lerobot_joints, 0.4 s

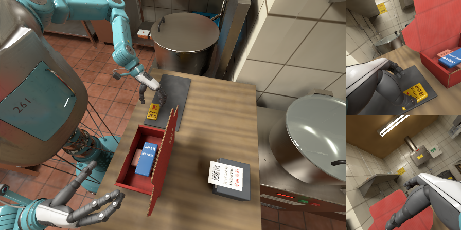R joints -10 33 -3 135 34 -14 72, 435 -170 273, 47 88 -7, 85 -43 32, 96, tips 15 -12 123, 21 106 124, 4 106 125. L joints 47 65 -72 130 23 -54 88, 418 186 86, 6 -36 -93, -100 -5 -4, 69, tips 15 -5 125, 21 -88 125, 4 -88 125. Torso joints 364. Camera 605 -188 649, -12 50 -85, 97 23 -1
{"right_j1.pos": -10.4, "right_j2.pos": 33.5, "right_j3.pos": -2.8, "right_j4.pos": 134.8, "right_j5.pos": 34.0, "right_j6.pos": -13.7, "right_j7.pos": 72.3, "right_grip.pos": 100, "right_thumb_x.pos": 15.0, "right_thumb_y.pos": -12.0, "right_thumb_z.pos": 123.1, "right_index_x.pos": 21.2, "right_index_y.pos": 105.6, "right_index_z.pos": 124.3, "right_middle_x.pos": 4.0, "right_middle_y.pos": 106.3, "right_middle_z.pos": 125.3, "left_j1.pos": 47.4, "left_j2.pos": 64.7, "left_j3.pos": -71.8, "left_j4.pos": 130.4, "left_j5.pos": 22.9, "left_j6.pos": -53.8, "left_j7.pos": 87.8, "left_grip.pos": 71, "left_thumb_x.pos": 14.9, "left_thumb_y.pos": -4.7, "left_thumb_z.pos": 124.5, "left_index_x.pos": 21.1, "left_index_y.pos": -88.0, "left_index_z.pos": 125.3, "left_middle_x.pos": 4.2, "left_middle_y.pos": -88.4, "left_middle_z.pos": 125.3, "t1.pos": 363.7}

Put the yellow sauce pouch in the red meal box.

{"right_j1.pos": -10.4, "right_j2.pos": 33.5, "right_j3.pos": -2.8, "right_j4.pos": 134.8, "right_j5.pos": 34.0, "right_j6.pos": -13.7, "right_j7.pos": 72.3, "right_grip.pos": 100, "right_thumb_x.pos": 15.0, "right_thumb_y.pos": -12.0, "right_thumb_z.pos": 123.1, "right_index_x.pos": 21.2, "right_index_y.pos": 105.6, "right_index_z.pos": 124.3, "right_middle_x.pos": 4.0, "right_middle_y.pos": 106.3, "right_middle_z.pos": 125.3, "left_j1.pos": 43.3, "left_j2.pos": 62.6, "left_j3.pos": -72.7, "left_j4.pos": 126.1, "left_j5.pos": 17.5, "left_j6.pos": -50.4, "left_j7.pos": 89.0, "left_grip.pos": 71, "left_thumb_x.pos": 14.9, "left_thumb_y.pos": -4.8, "left_thumb_z.pos": 124.6, "left_index_x.pos": 21.1, "left_index_y.pos": -88.2, "left_index_z.pos": 125.3, "left_middle_x.pos": 4.2, "left_middle_y.pos": -88.2, "left_middle_z.pos": 125.3, "t1.pos": 363.6}
